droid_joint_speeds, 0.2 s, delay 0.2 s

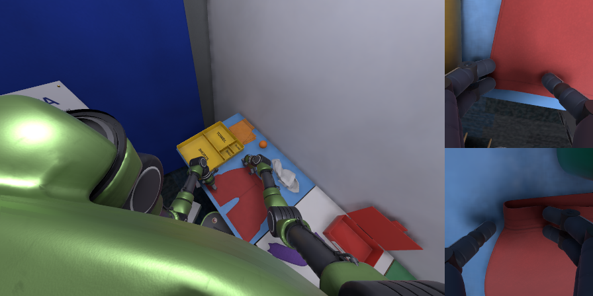R joints -25 17 51 36 -40 121, 525 31 22, 0 0 -100, -48 -88 1, 52, tips 0 -35 145, 12 35 147, -12 35 147. L joints 14 -14 87 32 -98 52, 314 221 23, 0 0 -100, -36 -93 0, 52, tips 0 35 145, 12 -34 146, -12 -34 146. Torso joints 793. Base. Camera 93 29 1001, 45 21 -87, 42 -91 0

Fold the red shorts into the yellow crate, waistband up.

[0.00, 0.00, -0.01, 0.00, 0.01, -0.01, 0.58, 0.000, 0.000, 0.000, 0.000, 0.000, 0.000, 0.000, 0.000, 0.000, 0.00, 0.00, -0.01, 0.00, 0.01, 0.00, 0.58, 0.000, 0.000, 0.000, 0.000, 0.000, 0.000, 0.000, 0.000, 0.000, 0.000, 0.000, 0.000, 0.00]
